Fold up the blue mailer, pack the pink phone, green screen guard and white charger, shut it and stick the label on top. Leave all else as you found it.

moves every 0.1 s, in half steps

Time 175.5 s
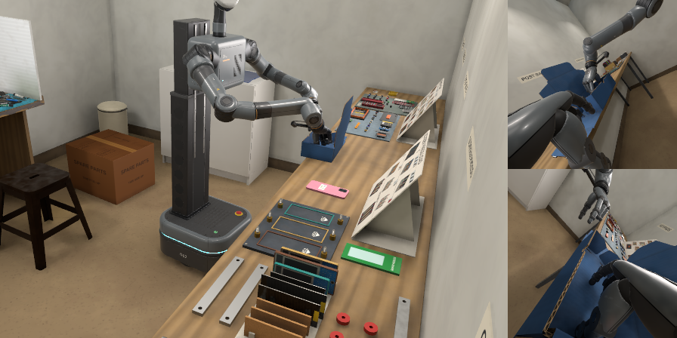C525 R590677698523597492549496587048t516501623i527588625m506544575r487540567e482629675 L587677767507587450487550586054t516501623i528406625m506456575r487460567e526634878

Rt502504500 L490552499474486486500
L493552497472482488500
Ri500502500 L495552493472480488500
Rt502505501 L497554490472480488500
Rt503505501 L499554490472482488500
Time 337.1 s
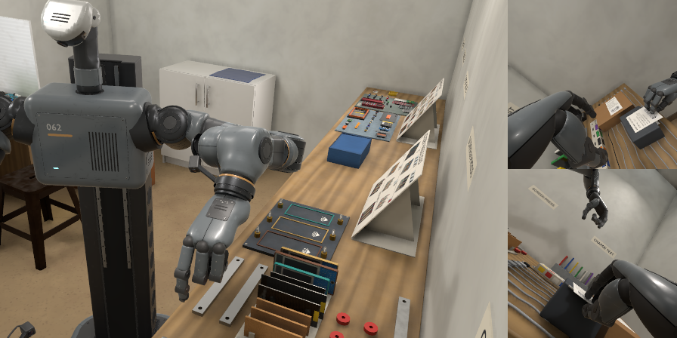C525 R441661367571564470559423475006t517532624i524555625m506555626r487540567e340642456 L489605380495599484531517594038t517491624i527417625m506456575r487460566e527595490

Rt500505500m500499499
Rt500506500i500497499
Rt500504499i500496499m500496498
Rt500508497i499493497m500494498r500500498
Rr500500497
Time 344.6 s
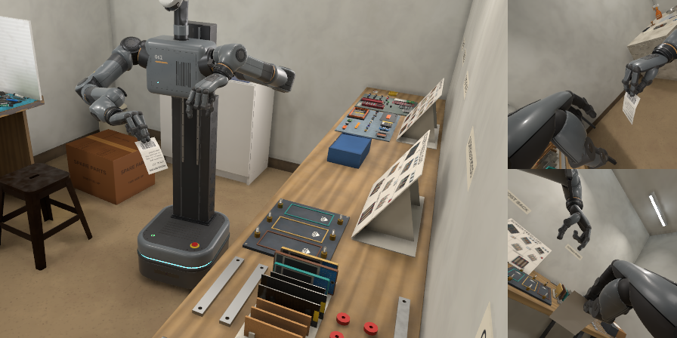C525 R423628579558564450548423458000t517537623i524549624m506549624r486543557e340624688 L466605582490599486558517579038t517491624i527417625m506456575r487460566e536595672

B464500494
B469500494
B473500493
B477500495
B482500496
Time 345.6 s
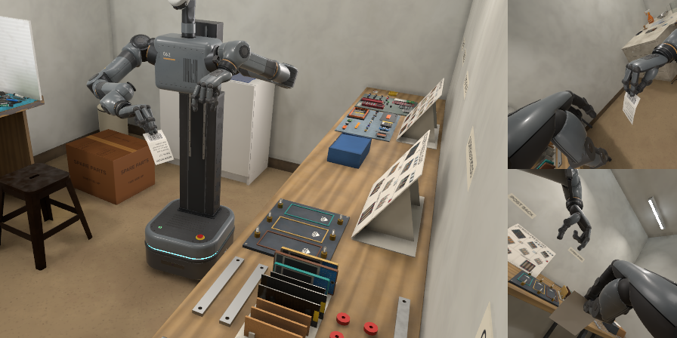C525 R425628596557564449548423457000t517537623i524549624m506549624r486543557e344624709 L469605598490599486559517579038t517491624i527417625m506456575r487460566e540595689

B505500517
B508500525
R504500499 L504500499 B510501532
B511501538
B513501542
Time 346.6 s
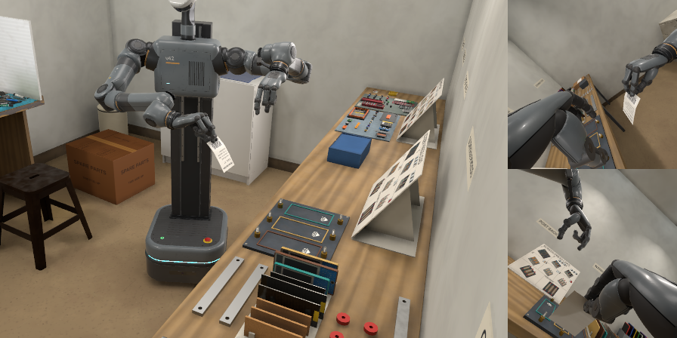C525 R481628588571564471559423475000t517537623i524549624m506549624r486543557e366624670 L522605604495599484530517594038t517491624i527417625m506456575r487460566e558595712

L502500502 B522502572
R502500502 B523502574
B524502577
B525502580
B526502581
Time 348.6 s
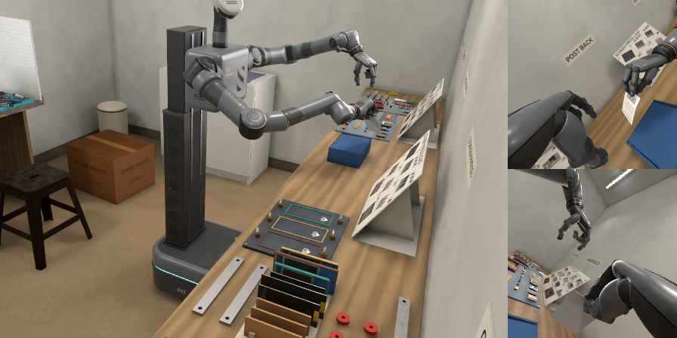C525 R632628686557564552547423543000t517537623i524549624m506549624r486543557e509624618 L634605730512599488429517568038t517491624i527417625m506456575r487460566e552595810

B511502537
B509502531
B507501525
R498500498 B505501519
B504501513
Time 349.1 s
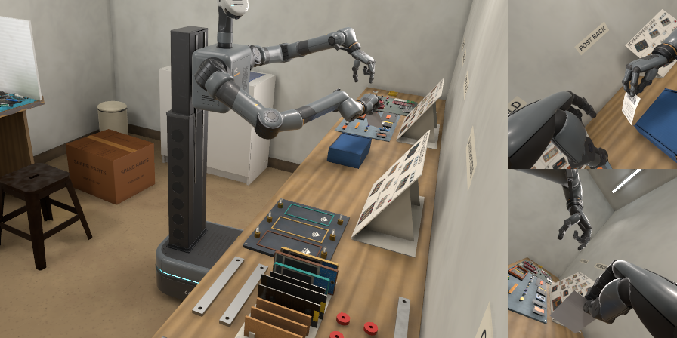C525 R638628701552564557543423547000t517537623i524549624m506549624r486543557e523624622 L636605745513599489422517561038t517491624i527417625m506456575r487460566e546595817

R499498496500502500500 L499498496 B502501508
R499498496
hold
hold
hold
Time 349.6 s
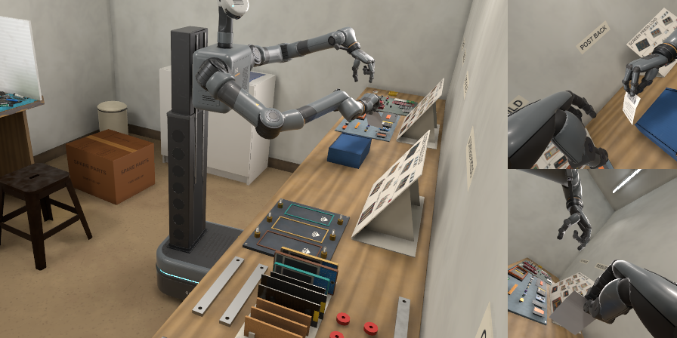C525 R638628702552564557543423547000t517537623i524549624m506549624r486543557e525624622 L636605746513599490422517560038t517491624i527417625m506456575r487460566e545595818

hold
hold
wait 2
B500500500
Rt501511497m500496498 Lt500502501i500497501m500500503r500500501
Lt500508501i501491501m500499518r500501512
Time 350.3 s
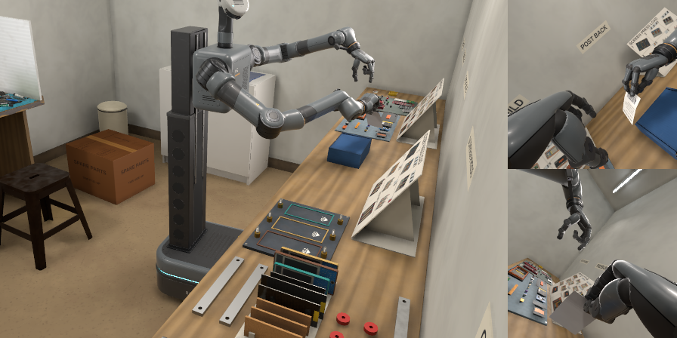C525 R638628702552564557543423547000t517537623i524549624m506549624r486543557e525624622 L636605746513599490422517560038t517491624i527416625m506456576r487460567e545595818

Lt500516500i502482500m500479539r500492535
Lt500519498i502482498m500446545r497459552
Lt500515497i501489498m500446531r496441543
Li501494498m500461511r496446521
Lm500480500r497468502
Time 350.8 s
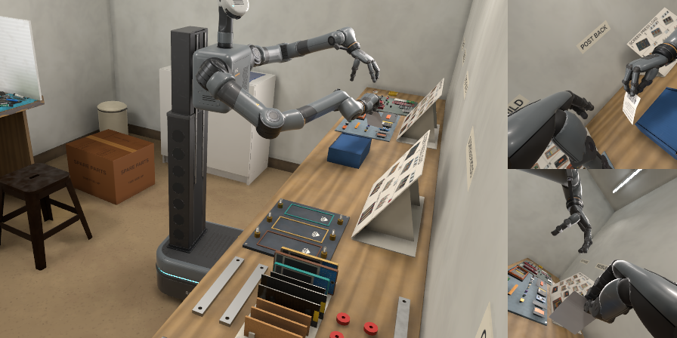C525 R638628702552564557543423547000t517537624i524549624m506550624r486543557e525624622 L636605746513599490422517560096t516513622i529395624m506402625r483404623e545595818

Li500498499m500489499r499484498
hold
hold
hold
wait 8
R480510489500490500500 L497520494506514501500t500489502i500503500m500505500r500505500
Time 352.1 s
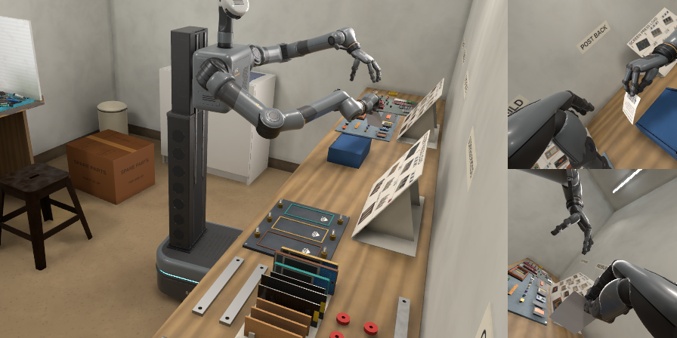C525 R638628702552564557543423547000t517537624i524549624m506550624r486543557e525624622 L636605746513599490422517560096t516513622i529398625m506393624r482393621e545595818

R461518479500478500500 L496542488511528505500t500483502i499509500m500511500r501510500
R454520474500474500500 L495552482513534506500t500483501i499510499m500512500r501511499
R454520474500474500500 L495552482513534504500t500488500m500512500r501510499
R452520477500474500500 L495550482513534504500t500495500i499506499m500512500r501511500
R454520478500474500500 L495550482513534506500t500495500i499505500m500511500r501511500
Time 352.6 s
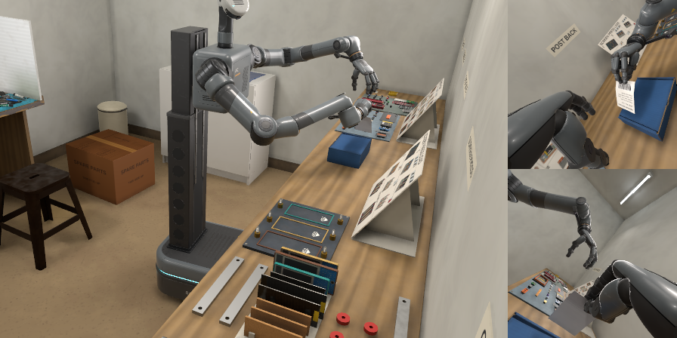C525 R626633696539564566532423556000t517537624i524549624m506550624r486543557e519631620 L635618742507600498443506582068t516494624i528410624m506409624r483408621e550600813

R461522479500476500500 L495550479513534504500i499506500m500505500r501506500
R469526482500480502500 L495552479515532504500i500501500m500499500r500504500
R482528490 L495552477515532504500t500493500i500503500m500501500r500502500
R493530497 L495552477513534504500t500499500m500502500
R498532498 L492550475513534506500t500497500i500503500m500502500
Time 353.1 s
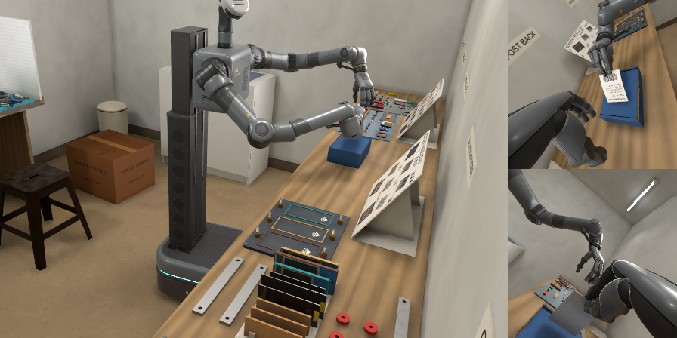C525 R619640693529564571524423559000t517537624i524549624m506550624r486543557e517634621 L633632737504600509472493596056t517487624i527416625m506415624r484416621e557605805

R497530496 L492550473513532506500t500503500i500501500m500502500
R495528493 L489548467513532504500m500501500
R494526489e495504497 L487544464510528503500
R494526487 L484538462506516501500
R494524485 L480536460502506502500
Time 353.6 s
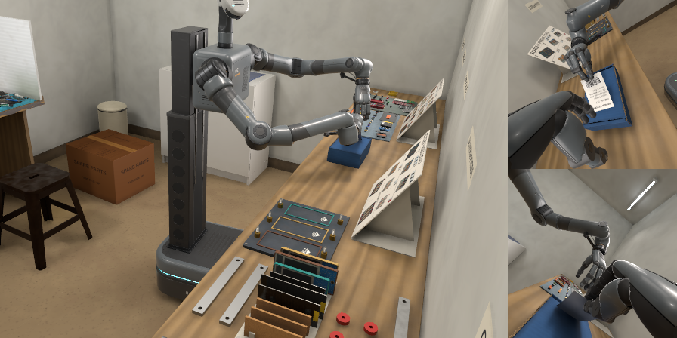C525 R618647691529564571525423559000t517537624i524549624m506550624r486543557e515636621 L631643729503598517497483598057t517490624i527417625m506416624r484416621e562609796

R492524485 L480532458
R492524485 L480528456
R492526485t503511496m500495497 L480528456
R494526485 L480530458
R494526487 L486536472
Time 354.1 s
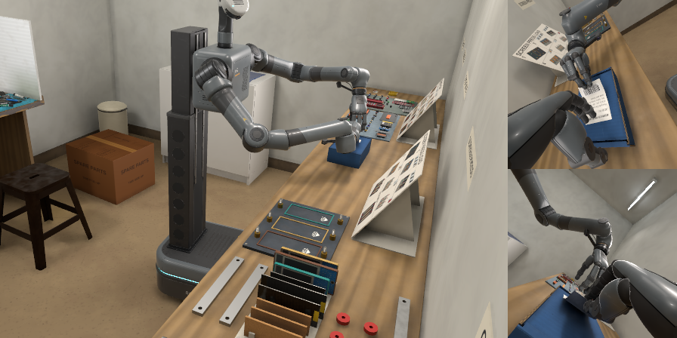C525 R616655686529564571525423559000t517537623i524549624m506549624r486543557e512639621 L625653716503598518498482598057t517490624i527417625m506416624r484416621e563614793

R495526491 L492538485
R497516494 L497532494
L498526498
L500520498
L500518500
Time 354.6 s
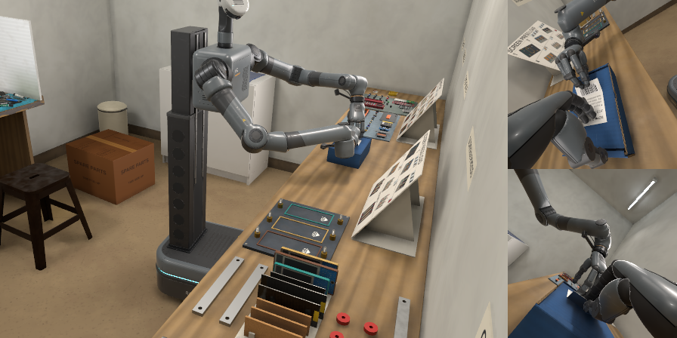C525 R615658685529564571525423559000t517537623i524549624m506549624r486543557e512640622 L624660714503598517498483598056t517490624i527418624m506417624r484416621e562617791

L500518502502500500500i500498500
hold
L501516504i500496501
Lm500498501
Rt501508498i500494498m500497499 Li500495501
Rt500503499i500498499m500499499 Li501494501
Rt500499500i500501500m500501500
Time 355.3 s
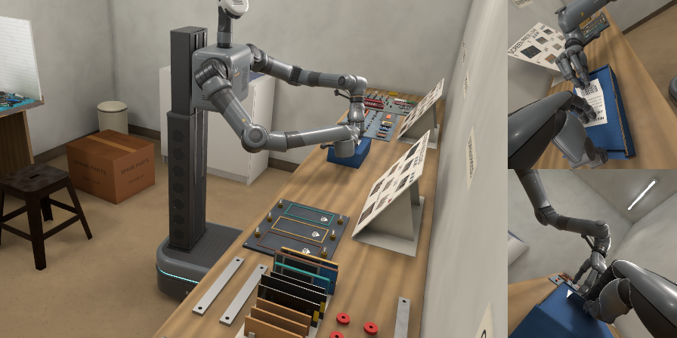C525 R615658685529564571524423559000t517536624i524548624m506550624r486543557e512640622 L624660714504599516498484599056t517490624i527419625m506417625r484416621e562617792

Rt500499500i500502501 Li501493501m500498500
Rt501499500i500503501m500503500
Rt501499499i500506501m500503500 Li501492500m500498500
Rt501495499i501509500m500508500r500499502
Rt501489500i501512500m500513501r500499505 Li501491500m500501500
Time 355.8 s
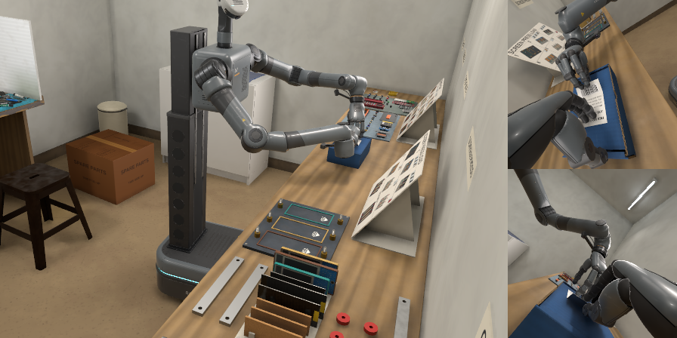C525 R615658685529564571524423559007t516531623i524553625m506555624r487542558e512640622 L624660714504599516498484599057t517490624i527419625m506415625r484416621e562617792

Rt501488500i501514501r500497507
Rt501490500i501511500r500498507 Li501491500
Rm500503500r500499505 Li501490500
R499504496500500500500t501493500r500500503
Li501490500
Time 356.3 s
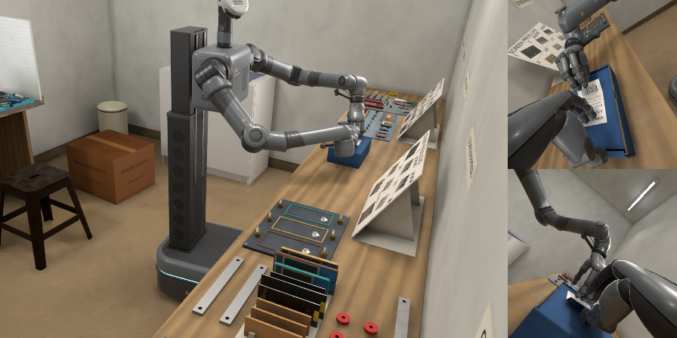C525 R615658686530564571524423559025t516524623i525565625m506565625r487540566e512640622 L624660714504599516498484599057t517490624i527418625m506416625r484416621e562617792

Rr500500501
R501502492
R495498480
R487494465t501495501 Li501490500
R484492456
R481490452498500502500t501498501e477494467 Li500499500
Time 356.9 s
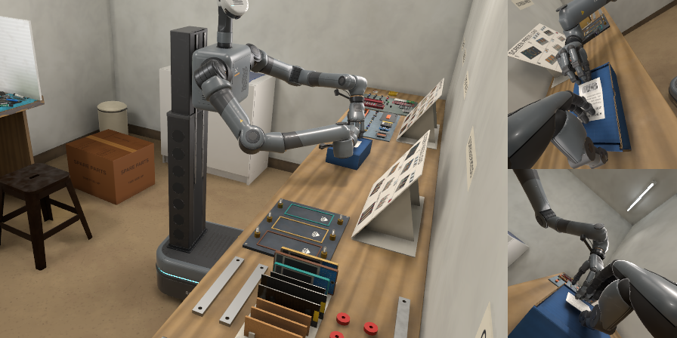C525 R613656680530564571524423559030t517519623i525566625m506565625r487540567e509640619 L624660713504599515498485599061t517490624i528409625m506416625r484416621e562617792

R481494454489504508500t500504500e473486455 Li500501500
R482498458479510511500t499507500e468478448 Li500501500e500496502
R482504458474514514500t499508500 Li500502500
R480506460472514516500t499506500 L501518508i500503500
R482506462472514516500t500504500 Li500505501
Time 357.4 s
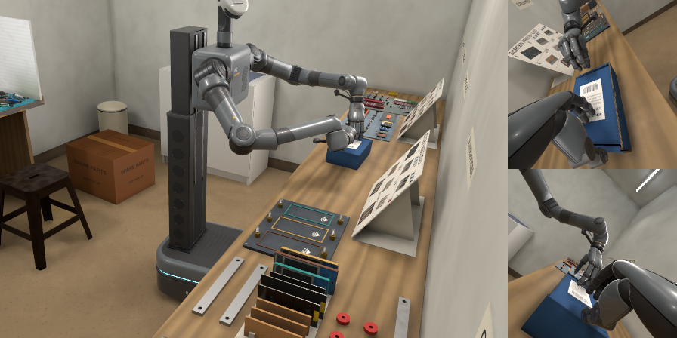C525 R606656667528579555537438569023t517526624i525566625m506565625r487540567e501634605 L624660713504599515498485599061t516490624i528410624m506416625r484416621e562617792

R485510466474514514500t500502500 Li499506501
R489526477479510511500 Li499507501
R496540488489504506500 Li499509501
R501552496496502503500 Li499510501
R505554503 L501518506i499511500
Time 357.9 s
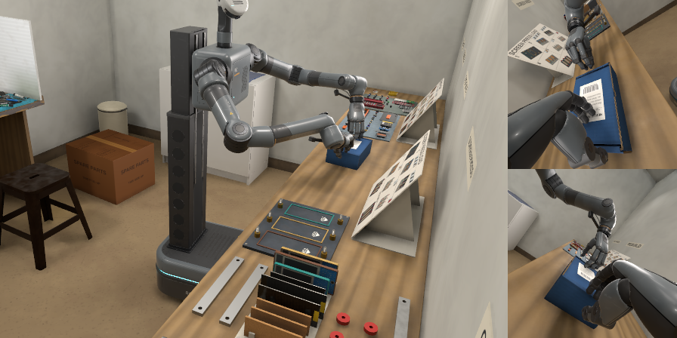C525 R604665661525588540547452574021t517528624i525566625m506565625r487540567e497630600 L623660713504599515498485599060t516490624i527411625m506416625r484416621e562617792

R508538513e507510509 L497518494i499511500
R511520519 L492518483i499510500
R508516515 L487516478
L486514474i500499500
Rm500505502 L488514471i501494501m500496501
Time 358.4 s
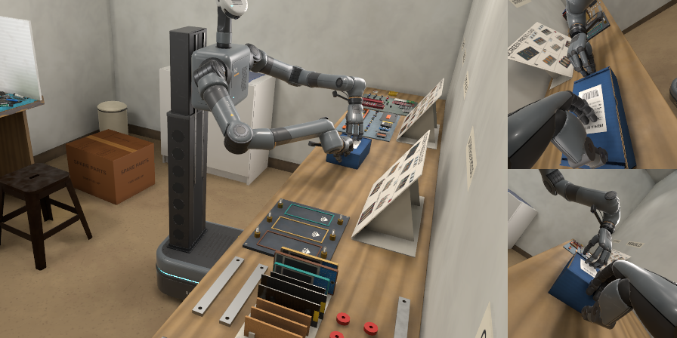C525 R605668663527587541547451574018t517528624i525564624m506562623r487540567e498632602 L621661708504598517497483599050t516490624i526427624m506420624r484416621e563618790

L490514469i501491501m500495501
Ri500503501m500506503 L488514469i501489501m500494501
Rm500507503 L488514471i501487501m500493502
L488514471i501486501
Ri500503500m500508503 L490514471i501485500m500493501
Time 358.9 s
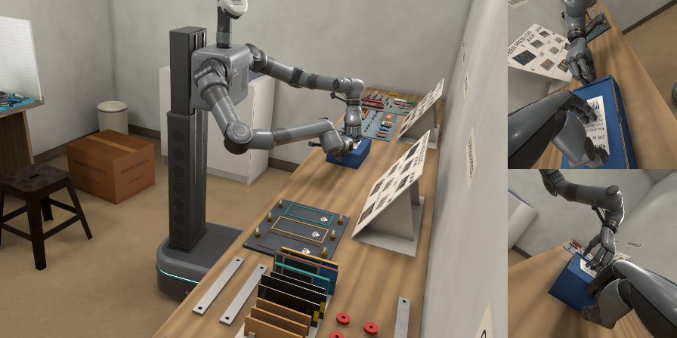C525 R605668663527587541547451574019t517528624i525564625m506562623r487540567e498632602 L617660700504598517497483598053t516490624i526423625m506418624r484416621e564619786

Ri500504501 L490516469i501486500m500494501
Rm500509504 L488516469i501486500m500494501
Ri500504501m500510504 L488518471i501487500
R503516508 L488514473
R497506496i500504500m500510503 L494500483
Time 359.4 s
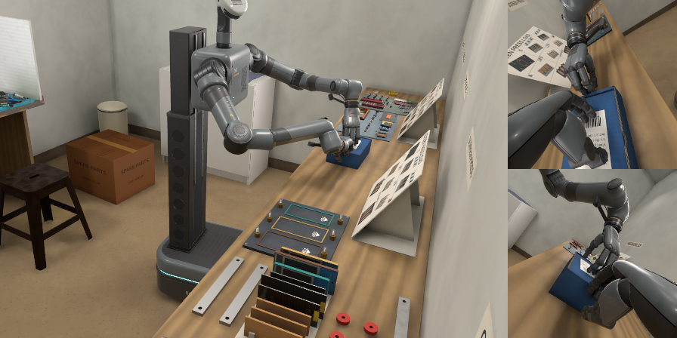C525 R604668663527587541547451574020t517528624i525565625m506563624r487540567e498632602 L614660693504598517497483599058t516490624i527417625m506415625r484416621e565620781

R490492483t500498500i500505500m500511503 L501482496t500503500i501487499m500494500r500497500
R480468477496504503500t500493500i501506500m500514501 L508464513500498500500t500508500i501488498m500489499r499492500
R470446474496510503500t500487500i501510500m500514499 L510452529496494499500t500514500i501493500m500489499r499487500
R462436475498514502500t500483500i501513500m500511498 L518454554492490499500t500517499i500496501m500487499r499487500
R462436477498514500500t500482500i502516500m500510498 L531462578486486500500t501516498i501494500m500488500r499488500e478484562
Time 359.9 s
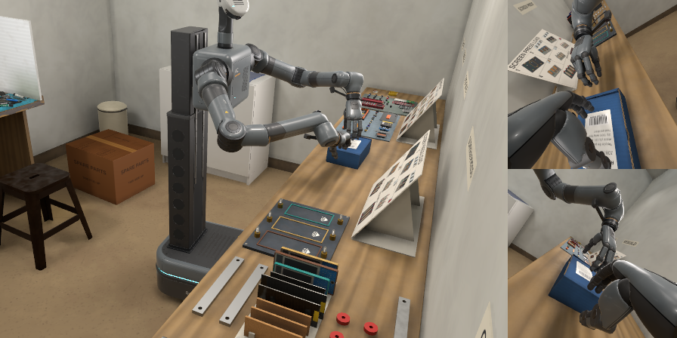C525 R598659657527588538552453571047t517517624i526578625m506584626r487540567e490627594 L616651698503599515493486599087t516503624i529399624m506401624r483404621e565617786

R467438480498514500500t500481500i502517500m500512499 L541466591484484500500m500492500e471482569
R467440482498514502500t501485500i502518499m500515499 L542466593484484498500r499494500
R465440483500514502500t500482498i502516498m500517499 L537466592486482498500t500501500r500495500
R465438481500516502500t500487498i501511499 L535466590486482500500
R465438481498516502500m500507500e456446476 L537464592486484500500
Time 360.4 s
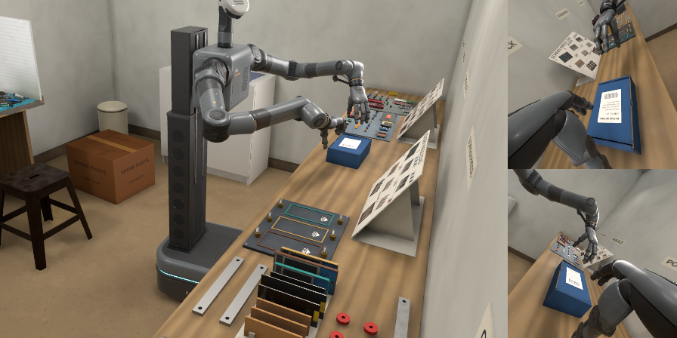C525 R589642651531589532563455564096t517490623i529603624m506604625r487540567e478615586 L626642722503600500478501597096t517513622i529394623m506393625r482393621e556613803

R469442482498514500500i500503500e461448481 L540466593486484498500
R480466491e474468490 L539468591484482498500
R493488497 L536470584486484500500
L523480551492490501500
L508494517498496500500
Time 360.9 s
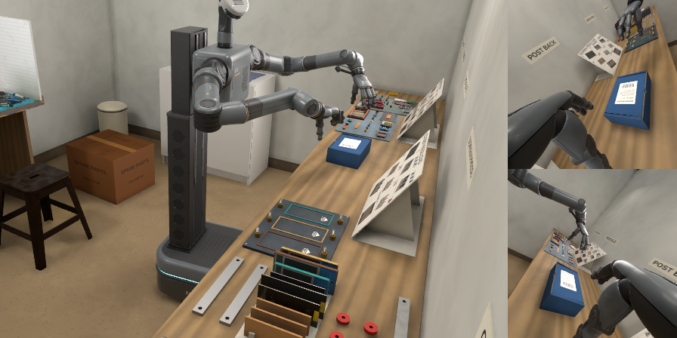C525 R585633649533590529567456560096t517487622i529604624m506607625r487540567e472607584 L636633744505599487465513593096t517513622i529394623m506393625r482393621e550610811

hold
hold
hold
hold
hold
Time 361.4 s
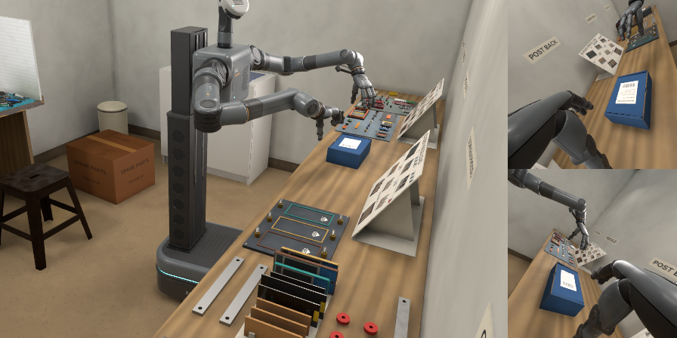C525 R585634648533590530567456560096t517487622i529604624m506607625r487540567e472607584 L636634744505599488464513593096t517513622i529394623m506393625r482393621e550610811

hold
hold
hold
hold
hold
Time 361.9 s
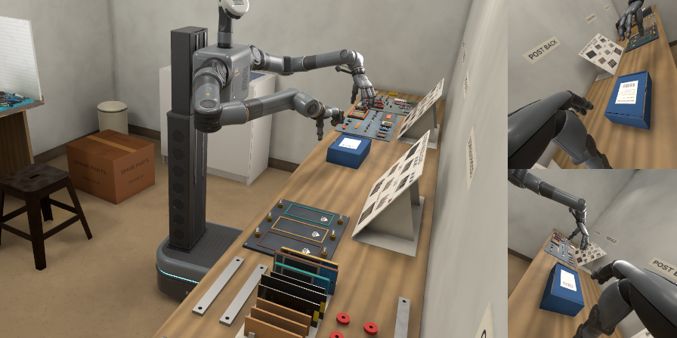C525 R585634648533590530567456560096t517487622i529604624m506607625r487540567e472607584 L636634743505599488464513593096t517513622i529394623m506393625r482393621e550610811

hold
hold
hold
hold
hold
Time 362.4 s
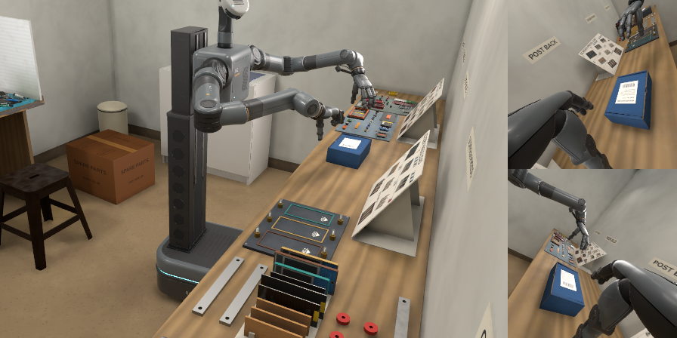C525 R585634648533590530567456560096t517487622i529604624m506607625r487540567e472607584 L636634744505599488464513593096t517513622i529394623m506393625r482393621e550610811

done
